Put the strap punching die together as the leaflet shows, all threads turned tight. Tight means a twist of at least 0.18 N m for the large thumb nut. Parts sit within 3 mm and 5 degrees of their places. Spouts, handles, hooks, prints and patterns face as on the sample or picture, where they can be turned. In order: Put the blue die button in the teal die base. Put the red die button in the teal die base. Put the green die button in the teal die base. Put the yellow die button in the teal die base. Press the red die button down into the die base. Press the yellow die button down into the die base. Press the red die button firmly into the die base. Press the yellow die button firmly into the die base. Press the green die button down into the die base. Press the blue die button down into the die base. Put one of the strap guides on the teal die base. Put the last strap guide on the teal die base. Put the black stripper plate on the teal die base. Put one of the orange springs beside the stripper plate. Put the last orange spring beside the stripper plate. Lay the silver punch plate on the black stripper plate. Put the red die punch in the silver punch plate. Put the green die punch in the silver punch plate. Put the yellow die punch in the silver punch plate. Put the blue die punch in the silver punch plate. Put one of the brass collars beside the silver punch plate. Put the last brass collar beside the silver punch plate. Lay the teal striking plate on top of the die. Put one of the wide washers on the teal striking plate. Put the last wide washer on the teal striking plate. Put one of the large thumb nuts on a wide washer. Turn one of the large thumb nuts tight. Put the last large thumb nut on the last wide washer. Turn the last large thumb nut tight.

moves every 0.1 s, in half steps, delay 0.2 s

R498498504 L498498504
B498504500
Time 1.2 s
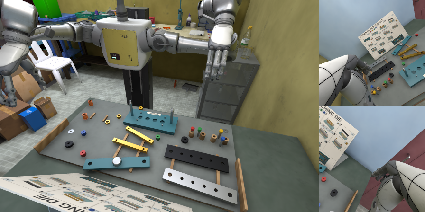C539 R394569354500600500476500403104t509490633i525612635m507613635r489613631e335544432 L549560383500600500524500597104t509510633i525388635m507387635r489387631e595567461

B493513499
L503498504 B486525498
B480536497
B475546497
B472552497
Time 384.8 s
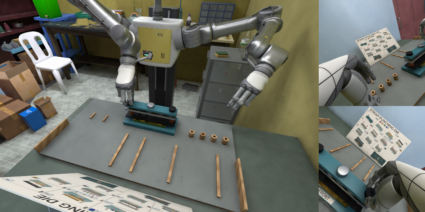C539 R471597382500600500484500401019t516532634i526567635m504567634r489544564e411504450 L575591369463593492549527583037t514476634i525423635m507423635r489457571e640531472

R497496501500528500500t504541480r500501498
R499498502500516500500t504541480r500501499
Rt504541480
Rt504541480m502480490
Rt503541480
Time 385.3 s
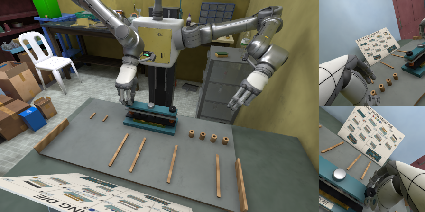C539 R471597382500600500471500404019t516532634i526567635m504567635r489546560e415504449 L575591369463593492549527583037t514476634i525423635m507423635r489457571e640531472

R496498503500512500500t503541480
R499498502500530500500t503541480m498480491
R499498502500534500500t504542480
Rt504542480
Rt504542480
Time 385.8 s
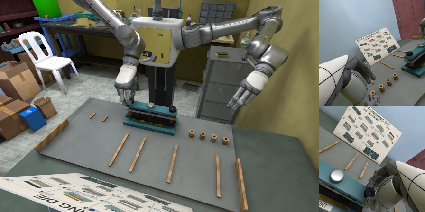C539 R470597382500600501462500408020t515531634i526567635m509568635r489546560e417504449 L575591369463593492549527583037t514476634i525423635m507423635r489457571e640531472

R499498502500504500500t504542480
Rt504542480
R501498503t504542480
Rt501523493i498490497m498489496
Rt500499500i500499500m500499500
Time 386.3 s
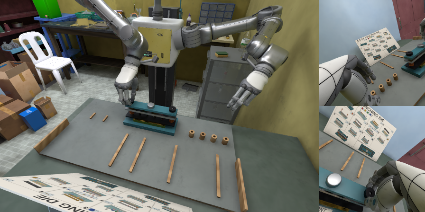C539 R470597382500600501454500411021t515531634i526567635m510568635r489546560e419503448 L575591369463593492549527583037t514476634i525423635m507423635r489457571e640531472

Ri500501500m500501500
hold
Rt500500499i499501500
R498498504i500501500m500500499
Rt499496500i500505500m500504500
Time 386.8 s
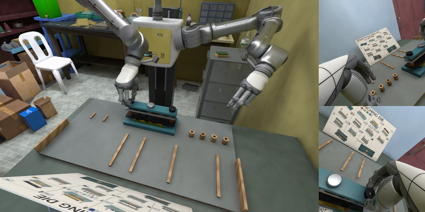C539 R471597382500600501454500411025t515529634i527569635m510570636r489546560e420503448 L575591369463593492549527583037t514476634i525423635m507423635r489457571e640531472

Rt499493500i499510500m499508499r500498505
Rt499495501m498508500
Rt500498500i499504500m498504500r500499506
Rt500501500i500499500m498500500r500499506
Rm499499500r500499506
R498494504i500499500
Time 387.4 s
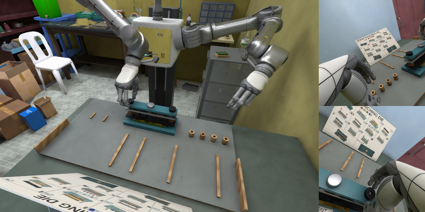C539 R471597382500600501453500412040t514523634i526579635m508579635r489544565e420503448 L575591369463593492549527583037t514476634i525423635m507423635r489457571e640531472

R498488504
R494480504
R489472506498498499500
R469470514498496499500
R444474525500492500500
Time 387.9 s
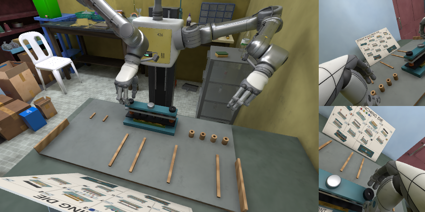C539 R470595382500600501453500412038t514524634i526577635m507578635r489543571e419502449 L575591369463593492549527583037t514476634i525423635m507423635r489457571e640531472

R423476533500490500500
R412476536500490500500e421484551
R410476537500488500500e420486558
R410474537500488500500
R410476537502488501500
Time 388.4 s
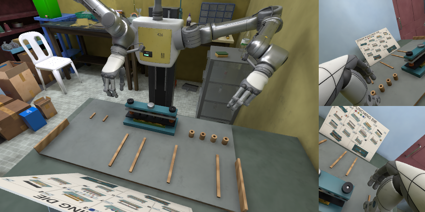C539 R455589388500600499460500408038t514524634i526577635m507578635r489543571e403498459 L575591369463593492549527583037t514476634i525423635m507423635r489457571e640531472

R410476537502488501500
R415478535500490500500
R425480533500492500500e441510565
R444492525500494500500e461508546
R467506513500496500500
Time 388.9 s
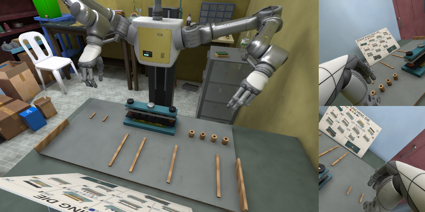C539 R431582397500600499470499405038t514524634i526577635m507578635r489543571e380498478 L575591369463593492549527583037t514476634i525423635m507423635r489457571e640531472

R486512507
hold
hold
hold
R498500504
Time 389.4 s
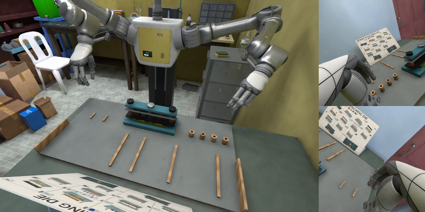C539 R423583400500600499473499404038t514524634i526577635m507578635r489543571e374500484 L575591369463593492549527583037t514476634i525423635m507423635r489457571e640531472

hold
hold
R499498502
hold
hold
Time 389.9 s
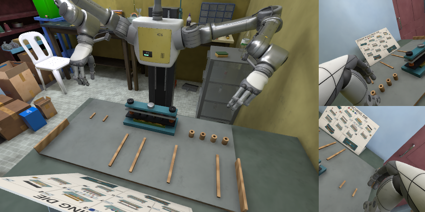C539 R423583400500600499473499404038t514524634i526577635m507578635r489543571e374500484 L575591369463593492549527583037t514476634i525423635m507423635r489457571e640531472

hold
hold
hold
hold
hold
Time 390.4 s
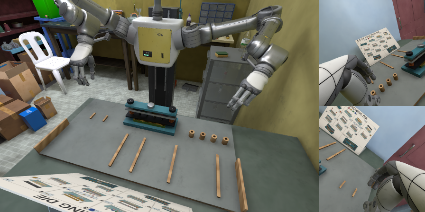C539 R423583400500600499473499404038t514524634i526577635m507578635r489543571e374500484 L575591369463593492549527583037t514476634i525423635m507423635r489457571e640531472

hold
hold
hold
hold
hold
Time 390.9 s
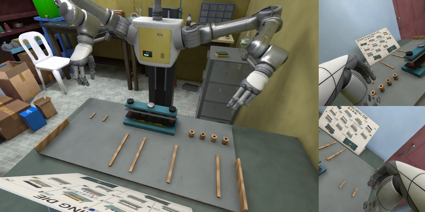C539 R423583400500600499473499404038t514524634i526577635m507578635r489543571e374500484 L575591369463593492549527583037t514476634i525423635m507423635r489457571e640531472

done
